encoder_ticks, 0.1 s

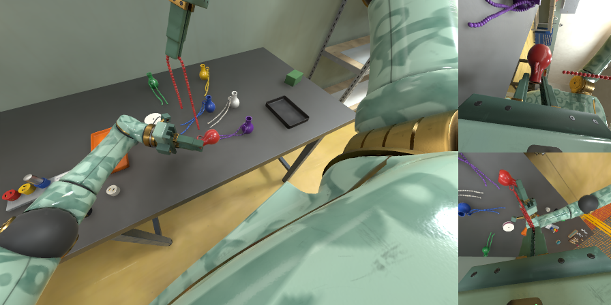R joints 132 53 -90 108 153 -96 50, 462 -162 344, 11 45 -89, -64 71 29, 4. L joints 73 -6 -74 42 -77 107 -52, 431 -147 93, -71 -68 -19, -25 -1 97, 23. Torso joints 251. Camera 159 -45 472, 43 -35 -83, -63 -78 0
3549,2653,1019,3276,3787,955,2612,4,2884,1980,1207,2527,1169,3268,1453,23,251

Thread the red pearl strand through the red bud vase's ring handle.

3549,2653,1019,3276,3787,955,2612,0,2884,1980,1208,2527,1170,3269,1452,0,251
